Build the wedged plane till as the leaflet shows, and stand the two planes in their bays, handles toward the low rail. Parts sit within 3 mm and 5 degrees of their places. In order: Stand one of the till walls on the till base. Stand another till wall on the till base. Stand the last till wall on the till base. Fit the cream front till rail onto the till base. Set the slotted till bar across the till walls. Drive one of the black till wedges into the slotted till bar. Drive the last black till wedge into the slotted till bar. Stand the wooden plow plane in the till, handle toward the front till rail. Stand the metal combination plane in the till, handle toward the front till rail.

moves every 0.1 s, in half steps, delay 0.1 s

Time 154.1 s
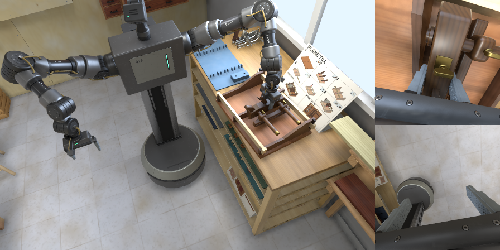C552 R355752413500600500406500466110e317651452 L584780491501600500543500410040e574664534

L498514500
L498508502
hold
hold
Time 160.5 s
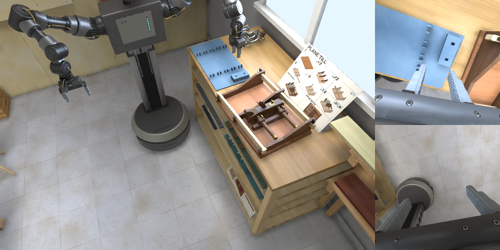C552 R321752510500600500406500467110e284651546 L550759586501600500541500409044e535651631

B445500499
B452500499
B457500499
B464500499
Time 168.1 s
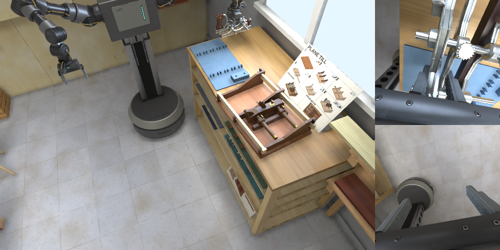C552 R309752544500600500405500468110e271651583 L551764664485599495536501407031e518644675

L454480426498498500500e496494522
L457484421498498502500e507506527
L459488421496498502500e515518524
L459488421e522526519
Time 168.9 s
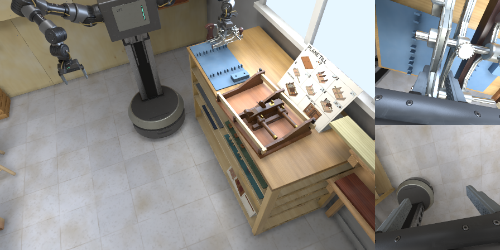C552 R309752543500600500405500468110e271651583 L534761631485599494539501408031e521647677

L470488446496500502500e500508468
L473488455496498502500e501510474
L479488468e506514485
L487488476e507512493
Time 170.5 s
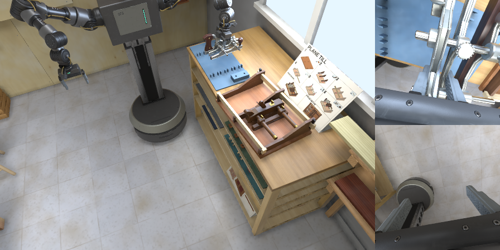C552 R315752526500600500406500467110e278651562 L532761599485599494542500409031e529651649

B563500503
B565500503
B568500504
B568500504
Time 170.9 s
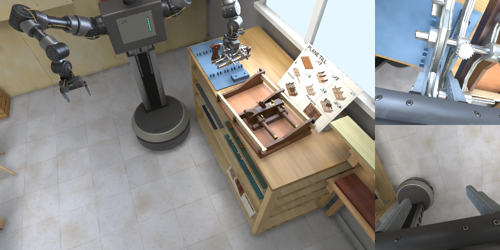C552 R324752503500600500406500467110e286651542 L540761578485599493542500409031e536651631

B566500504
B561500504
B557500503
B551500502
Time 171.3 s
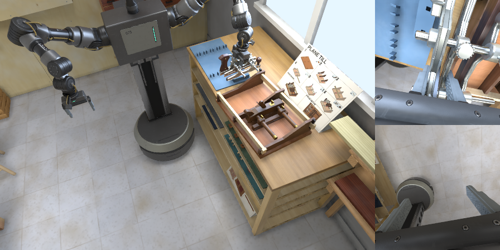C552 R336753475500600500406500465110e296651514 L551762552485599494543501410031e546651605

B544500502
B535500502
B525500501
B515500501
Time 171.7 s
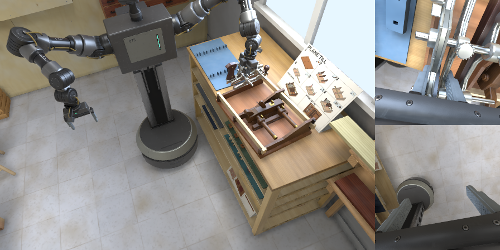C552 R343753456500600500406500465110e304651495 L558762534485599494544501410031e552651588

hold
hold
hold
hold
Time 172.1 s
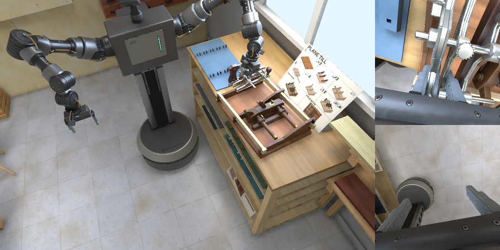C552 R345752453500600500406500465110e305651491 L559762532485599493544501410031e554651585

hold
hold
hold
hold
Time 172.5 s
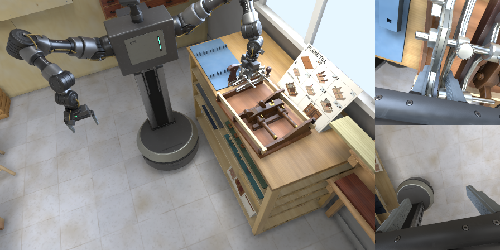C552 R345752453500600500406500465110e305651491 L559762532485599493544501410031e554651585

hold
hold
L497492492
L496496483498502502500
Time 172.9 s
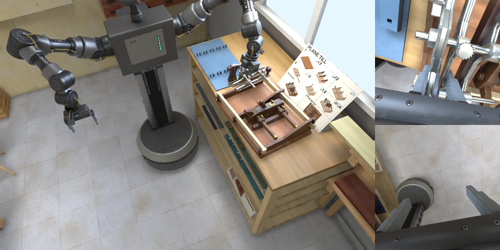C552 R344752453500600500406500465110e305651491 L559761532485599493544500410031e554651585

L494500481498504502500
L494504483498504502500
L497510490
L498520498
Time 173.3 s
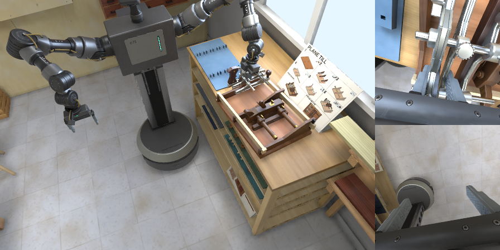C552 R344752453500600500406500465110e305651491 L558764528484599493542501409030e554653580

L498532502
L498540502
L498548502
L498552502
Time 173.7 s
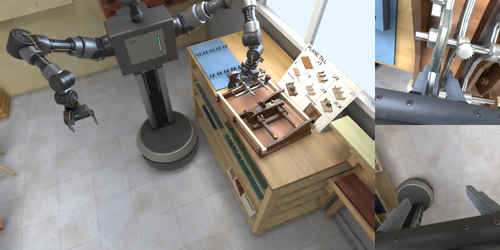C552 R344752453500600500406500465110e305651491 L559773528484599493542501409030e557658577

L498550502
L498542502
L498534502
L498524502
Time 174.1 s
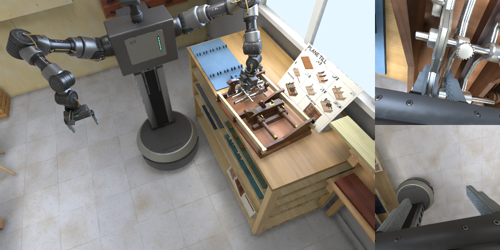C552 R345752453500600500406500465110e305651491 L559786527484599493542501409030e560667572

L498512500
L496504500
L496496502
hold
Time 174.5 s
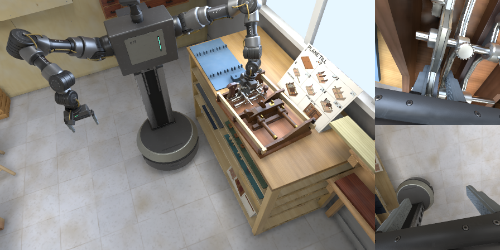C552 R345752453500600500406500465110e305651491 L558792528484598493542501409030e562672570

hold
hold
hold
L496486502
hold
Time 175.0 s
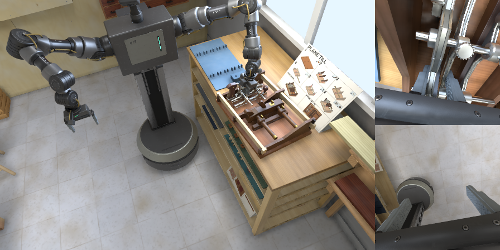C552 R344752453500600500406500465110e305651491 L558792528484598493542501409030e562672570

hold
L498488500
hold
hold
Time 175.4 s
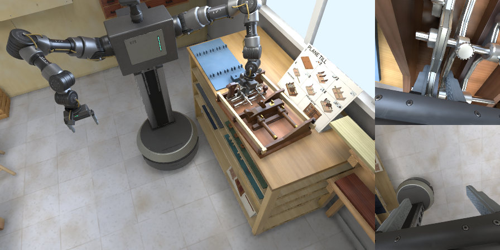C552 R344752453500600500406500465110e305651491 L558792528484598493542501409030e562671570

L500492500
L500494500
L500496498
L500498498
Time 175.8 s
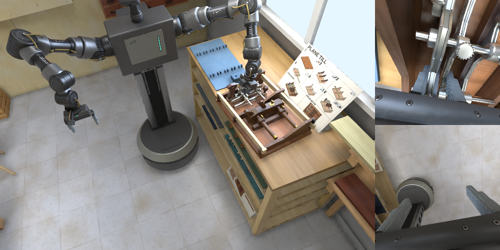C552 R344752453500600500406500465110e305651491 L558793527484598493542501409030e562672569

L498498500
L498496502
L498496502
L498496502500500502500
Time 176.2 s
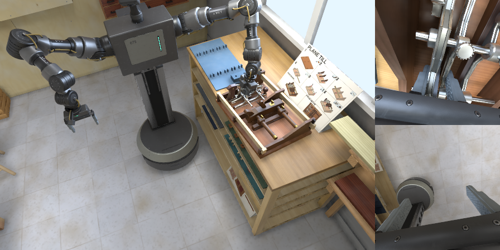C552 R344752453500600500406500465110e305651491 L559795527484599493542500409030e562673568

hold
hold
L500490500498500500500
hold
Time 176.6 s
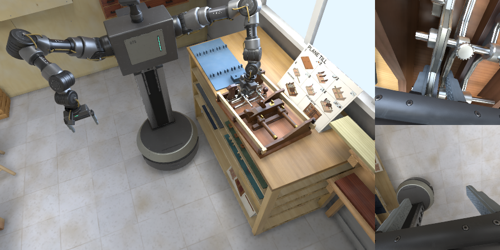C552 R344752453500600500406500465110e305651491 L559795527484599493542500409030e562674568

hold
hold
L498498500500500500510
hold
hold
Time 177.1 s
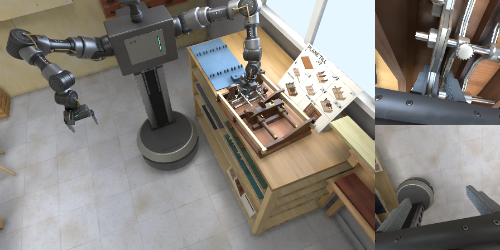C552 R344752453500600500406500465110e305651491 L559795527484599493542500409030e562674568

L500502502
hold
L502494504
L502484504502500500500
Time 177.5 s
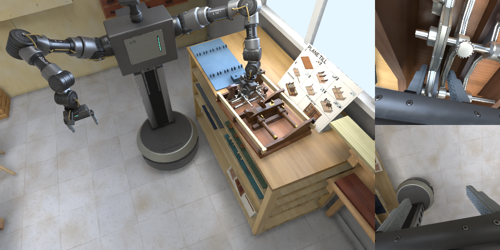C552 R344752453500600500406500465110e305651491 L558795527484599493542500409040e562674568

L502470502
L506454503
L509436505
L509422505
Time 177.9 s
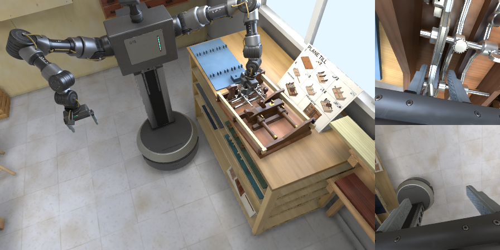C552 R344752453500600500406500465110e305651491 L560787528484599494542501409040e560667572

L508408505502500496500
L502400504505500491540e472438533
L491400507508500487540e475446540
L480410514508500485540e478454538
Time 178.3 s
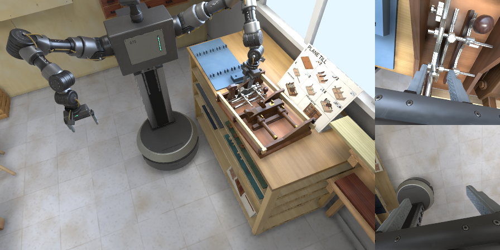C552 R344752453500600500406500465110e305651491 L561769529488599495542501409040e556656578

L476426517506500487540e476458532
L476442517505500491540e485472528
L480456514505500492537e490482521
L485468510
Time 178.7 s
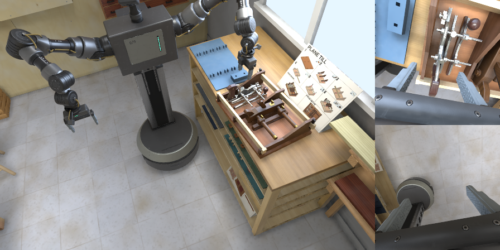C552 R344752453500600500406500465110e305651491 L556753532497600499542500409088e552648586

L491482507502500498500
hold
hold
hold
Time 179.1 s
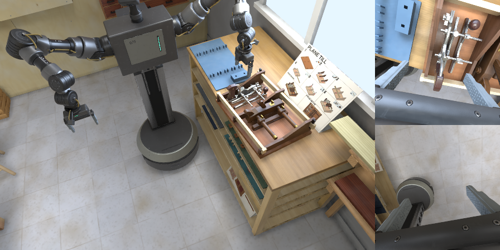C552 R344752453500600500406500465110e305651491 L554748534500600500542500409110e550646588

hold
hold
L500502498
L502502498
hold
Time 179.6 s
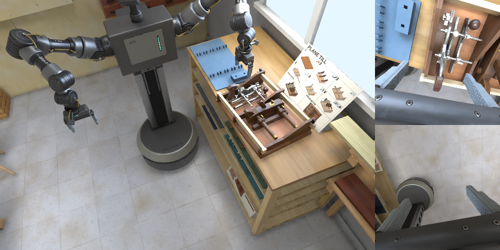C552 R344752453500600500406500465110e305651491 L554749533499600500542500409110e550646588

hold
hold
L496494518
L494490538
L494484556
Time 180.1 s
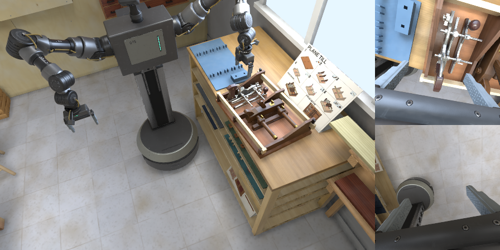C552 R344752453500600500406500465110e305651491 L554748534499600500542500409110e550646589

L493480566
L491480563
L492484557
L495488544
